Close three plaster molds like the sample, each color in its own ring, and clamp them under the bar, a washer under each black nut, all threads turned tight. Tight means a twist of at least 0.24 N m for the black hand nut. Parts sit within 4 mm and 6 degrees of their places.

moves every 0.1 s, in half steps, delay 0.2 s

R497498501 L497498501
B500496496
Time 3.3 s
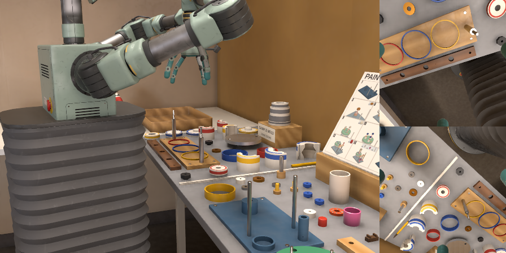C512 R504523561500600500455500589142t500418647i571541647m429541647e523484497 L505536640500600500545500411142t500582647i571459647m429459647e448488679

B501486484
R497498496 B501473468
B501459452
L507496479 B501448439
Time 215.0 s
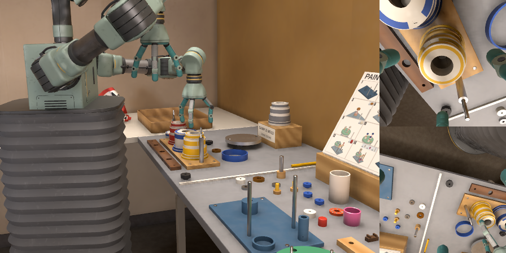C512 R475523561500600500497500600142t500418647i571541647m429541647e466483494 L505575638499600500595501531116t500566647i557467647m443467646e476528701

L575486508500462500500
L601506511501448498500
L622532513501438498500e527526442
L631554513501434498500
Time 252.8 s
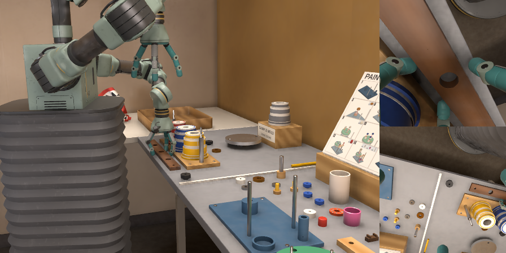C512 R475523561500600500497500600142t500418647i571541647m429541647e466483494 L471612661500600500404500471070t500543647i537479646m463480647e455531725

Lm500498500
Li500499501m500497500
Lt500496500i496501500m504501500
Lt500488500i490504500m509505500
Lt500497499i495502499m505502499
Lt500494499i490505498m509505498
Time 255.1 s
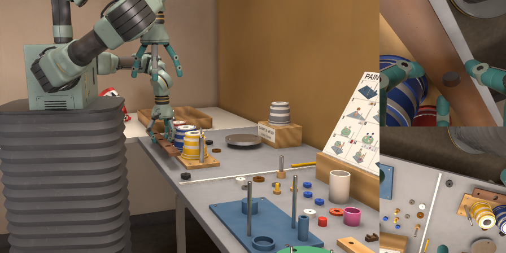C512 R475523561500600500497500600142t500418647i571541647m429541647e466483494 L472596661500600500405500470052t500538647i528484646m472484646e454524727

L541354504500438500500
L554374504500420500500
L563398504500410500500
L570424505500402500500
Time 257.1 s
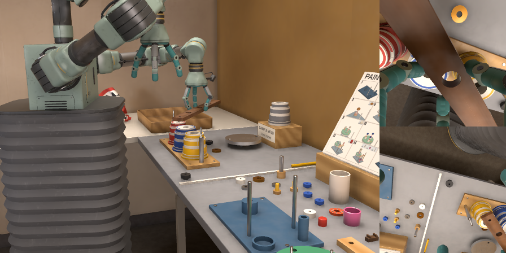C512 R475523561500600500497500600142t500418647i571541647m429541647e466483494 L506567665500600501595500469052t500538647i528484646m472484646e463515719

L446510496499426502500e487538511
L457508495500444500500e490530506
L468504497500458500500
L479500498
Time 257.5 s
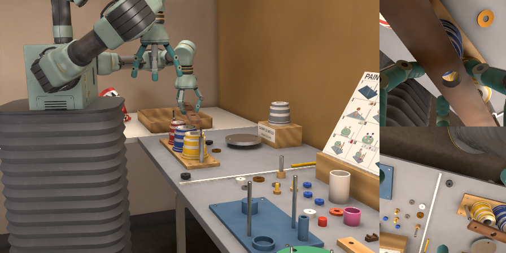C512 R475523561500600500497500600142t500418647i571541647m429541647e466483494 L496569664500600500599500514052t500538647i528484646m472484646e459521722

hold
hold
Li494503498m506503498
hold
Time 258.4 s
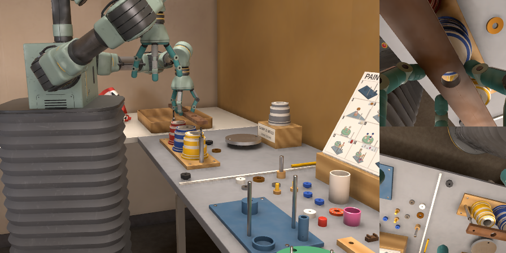C512 R475523561500600500497500600142t500418647i571541647m429541647e466483494 L493570664500600500596500528049t500537647i525483645m475483645e458524723

L498514499
L498514499
L498512499
L498510499i499506499m501506499
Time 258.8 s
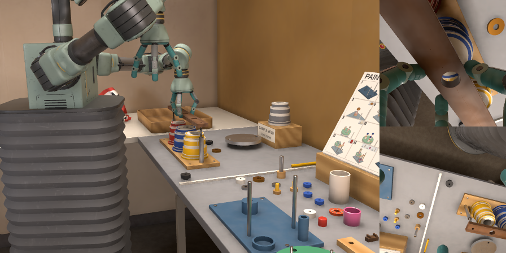C512 R475523561500600500497500600142t500418647i571541647m429541647e466483494 L493573664502600501596498529049t500537647i525484645m475483645e458525723

L498506499
hold
hold
hold
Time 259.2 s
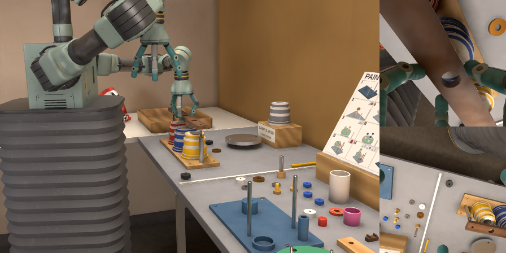C512 R475523561500600500497500600142t500418647i571541647m429541647e466483494 L493575664502600501596498529049t500538647i526484645m475484645e457526724

hold
L498506499
L498514499i499505500m500506500
L498526499
L498532499
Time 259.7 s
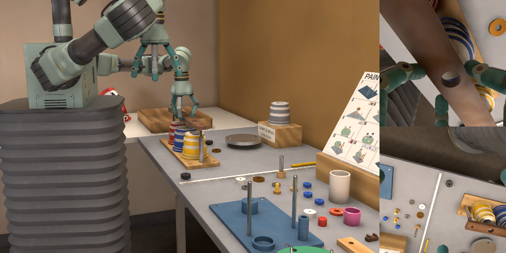C512 R475523561500600500497500600142t500418647i571541647m429541647e466483494 L493576664502600501596498529049t500538647i526484645m475484645e457527723

L496534498
L496532498
L496526498i500506499m500506499
L498518499
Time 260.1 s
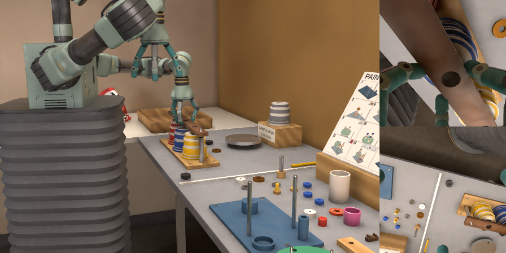C512 R475523561500600500497500600142t500418647i571541647m429541647e466483494 L493581664501600501596498529049t500538647i526484646m474484646e457529724

L498510499
hold
hold
hold
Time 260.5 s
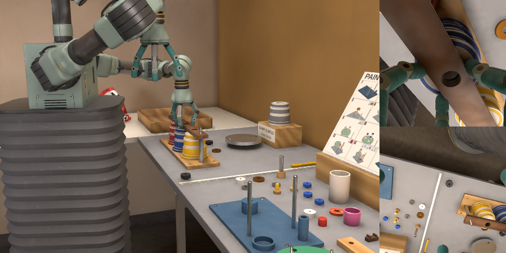C512 R475523561500600500497500600142t500418647i571541647m429541647e466483494 L493584664502600501596498529049t500538647i526485646m475484646e456532724

Lt500496499i500503499m500503499
L498498499t500499500i500499500m500500501
Lt500501500i501499500m499499500
L498496499t500502500i503499500m497499500
Lt500504500i504499500m496498500
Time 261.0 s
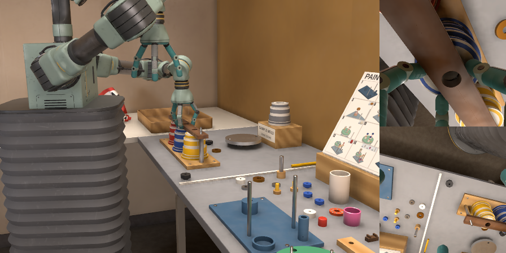C512 R475523561500600500497500600142t500418647i571541647m429541647e466483494 L493584664502600501596498529051t500539647i526484646m474483646e456532724

L498494499t500505500i509496501m491496501
L498490499t500502500
L498484499t500499500
L498470499m497499500
L496458498
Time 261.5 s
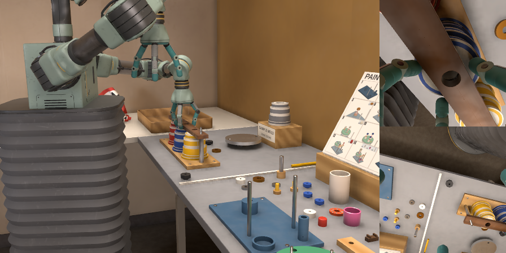C512 R475523561500600500497500600142t500418647i571541647m429541647e466483494 L493584664502600501596498529065t500544647i533480647m467480646e456531723

L498446499499500502500
L497442501
L497450501498500504500
L497462501
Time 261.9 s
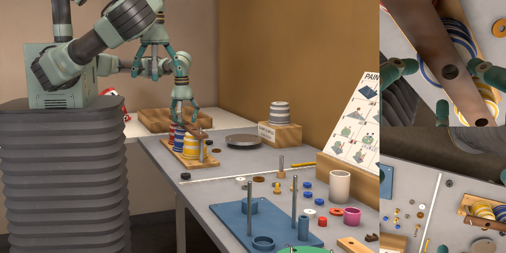C512 R475523561500600500497500600142t500418647i571541647m429541647e466483494 L493579664502600501596498529067t500542647i535479647m464479647e457529724

L498476499
hold
hold
hold
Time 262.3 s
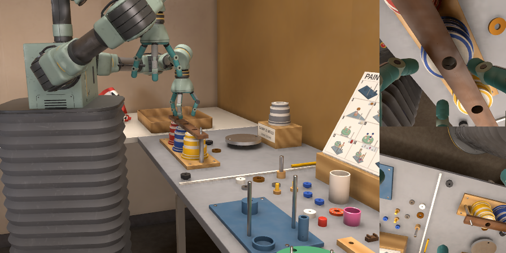C512 R475523561500600500497500600142t500418647i571541647m429541647e466483494 L493573664500600500596500529067t500542647i535479647m464479647e457525724

hold
Li501500500
Lt500505502i506497502m495497502
Lt500518503i517490503m483491503
Lt500530502i527484502m474485502
Lt500531498i528484498m473485499
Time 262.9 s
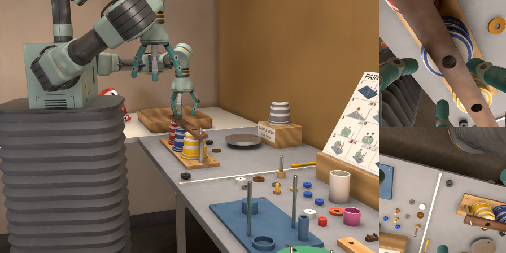C512 R475523561500600500497500600142t500418647i571541647m429541647e466483494 L493572664500600500596500529070t500543647i537479647m463479647e458525723

Li520489497m480488497
Lt500512497i510494497m489494497
hold
hold
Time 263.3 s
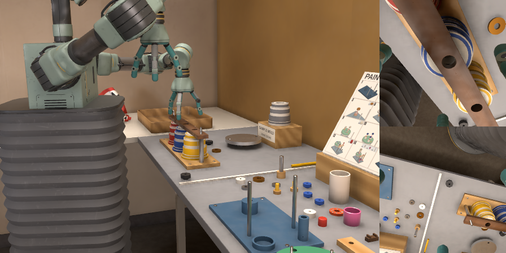C512 R475523561500600500497500600142t500418647i571541647m429541647e466483494 L493572664500600500596500529139t500578648i568461648m434462648e458525723

L498488499t500494500i497502500m503502500
L498478499t500486500i490506500m510506500
L498472499m510506500
L498474499t500491499i491505499m509505499
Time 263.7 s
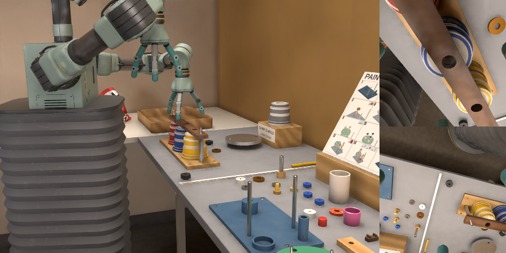C512 R475523561500600500497500600142t500418647i571541647m429541647e466483494 L493572664500600500596500529142t500581647i570459647m430460647e458525723

L496482500t500494499i491505499m509505499
Lt500495500i491505500m510505500
Lt500495500i490506500m510506500
L498496499t500494500i489506500m511506500
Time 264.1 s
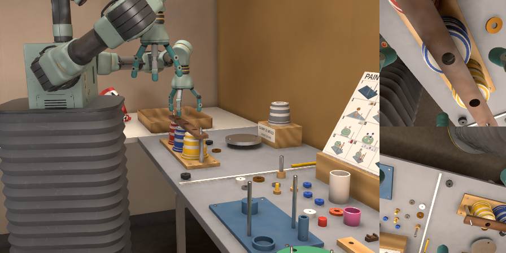C512 R475523561500600500497500600142t500418647i571541647m429541647e466483494 L493569664500600500596500529116t500567646i557467647m443467647e458523723

Lt500492500i490506500m510506500
Lt500492501i490506500m510506499
Lt500491500i490506495m510506494
Lt500492500i490506492m510506491 B502497500
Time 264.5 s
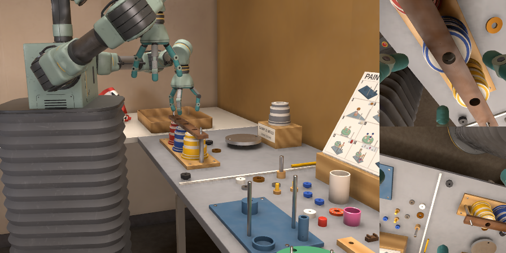C512 R475523561500600500497500600142t500418647i571541647m429541647e466483494 L493568664500600500596500529092t500559646i545474647m456474647e458522723

Lt500492500i489507487m511507488 B506489500
Lt500489495i490506490m510506491 B511477500
Lt500488492i496502494m504502495 B517465500
Lt500488489i497502498m503501498 B522456499
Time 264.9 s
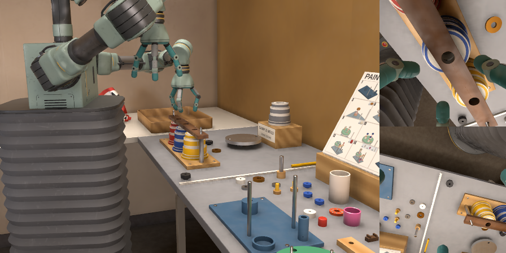C512 R475523561500600500497500600142t500418647i571541647m429541647e467483493 L494568663500600500596500529064t500549647i531482638m469483638e459522722

Lt500488491i498501500 B526448499
Lt500493499i496502499m504502499 B529442499
Lt500505504i499500500m501500500 B531437499
Lt500503501 B532436499
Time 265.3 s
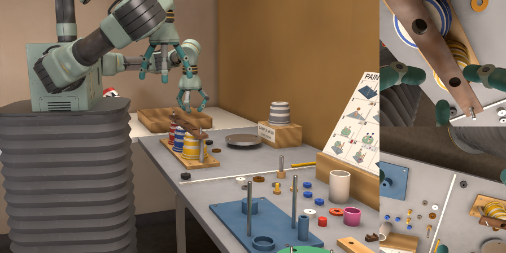C512 R484523543500600500497500600142t500418647i571541647m429541647e475483476 L503568646500600500596500529045t500533636i526485633m475485632e468522705

Lt500498495 B531437499
Lt500494494m499500500 B530440499
B527445499
Lt500500499i497502499m502502499 B524452499
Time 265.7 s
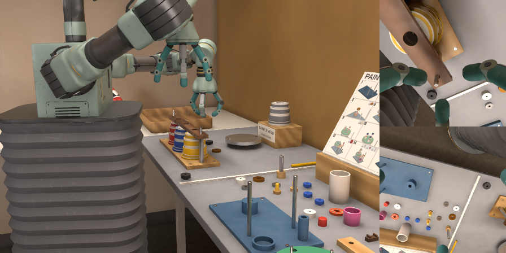C512 R498523518500600500497500600142t500418647i571541647m429541647e488483452 L516568621500600500596500529043t500533636i524486632m476486632e481522681

Lt500499500i500501500m500500501 B520460500
B515470500
Li501499500m499499500 B509482500
hold
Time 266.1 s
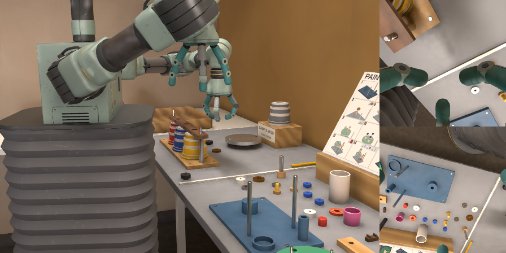C512 R508523498500600501498499600142t500418647i571541647m429541647e498483432 L527568601500600501596500529039t500529632i523487632m477487632e492522661

hold
hold
hold
hold
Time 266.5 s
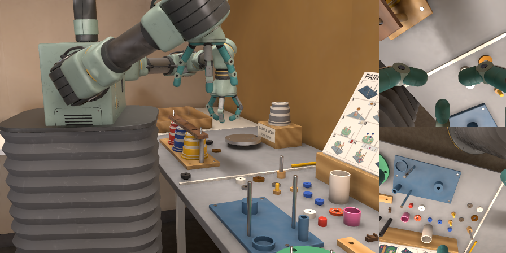C512 R510523494500600500498500600142t500418647i571541647m429541647e501483428 L529568597500600500596500529040t500528633i524486632m476486632e494522657

hold
hold
hold
hold
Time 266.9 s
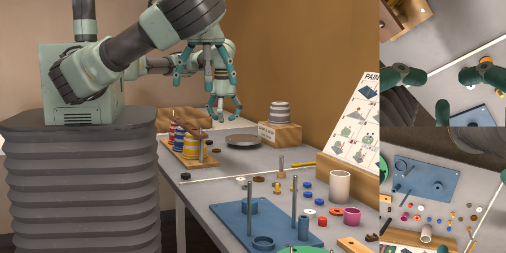C512 R510523494500600500498500600142t500418647i571541647m429541647e500483428 L529568597500600500596500529040t500528633i524486632m476486632e494522657

hold
hold
hold
L504512484500498500500
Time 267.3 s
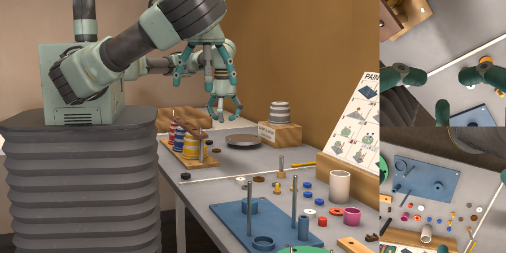C512 R510523494500600500498500600142t500418647i571541647m429541647e501483428 L529568597500600500596500529040t500528633i524486632m476486632e494522657

L510528464500496500500
L519552438500492500500
L529572416500490500500
L536590394500486500500
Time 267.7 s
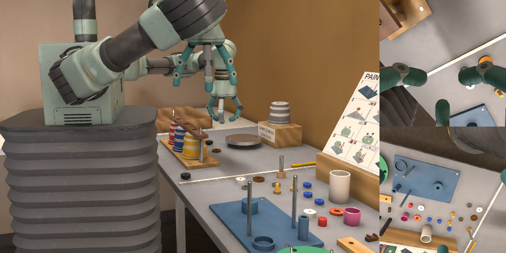C512 R510523494500600500498500600142t500418647i571541647m429541647e501483428 L529569596500600500596500529040t500528633i524486632m476486632e495523656

L542604379500486500500
L542612370501484498500
L543616369499484497500
L541612377499484497500
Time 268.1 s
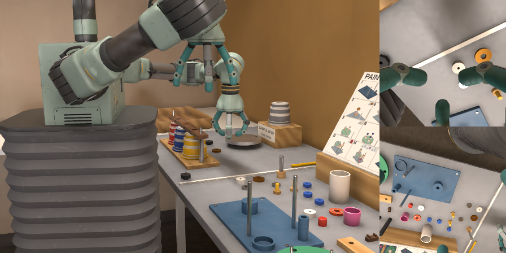C512 R510523494500600500498500600142t500418647i571541647m429541647e501483428 L535581582499600500594501535040t500528633i524486632m476486632e504532645

L535604392499486497500e535564392
L526584417e525546416
L517562443499494497500
L510538469498496499500
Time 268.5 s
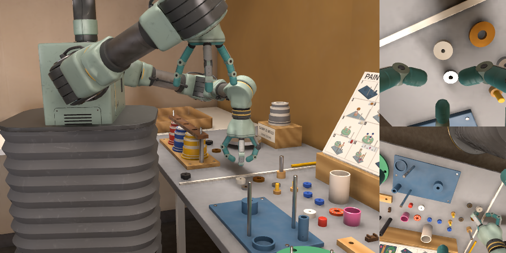C512 R510523494500600500498500600142t500418647i571541647m429541647e501483428 L541599564499600500591500542040t500528633i524486632m476486632e512543627

L503522486
hold
hold
hold
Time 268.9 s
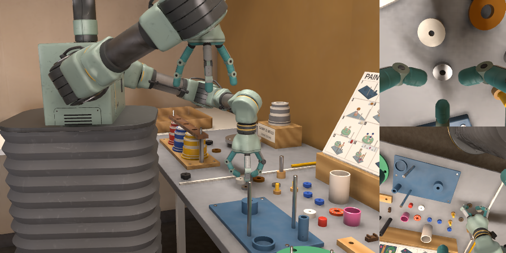C512 R510523494500600500498500600142t500418647i571541647m429541647e500483428 L544607556500600500589500545040t500528633i524486632m476486632e513547620

hold
L497506501
L496514503
L496526503
L496534503
